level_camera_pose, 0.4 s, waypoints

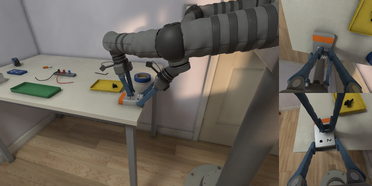R 6 403 642, -63 77 12, 19 0 98, 69. L -50 378 668, 25 97 -5, 19 0 98, 15. Camera 427, -1 50 87, 100 1 0
R502601411437577512519500598069 L488595417525597495519500598015

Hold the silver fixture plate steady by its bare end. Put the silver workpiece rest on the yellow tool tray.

R502601411437577512519500598059 L487584418524597496520499598000
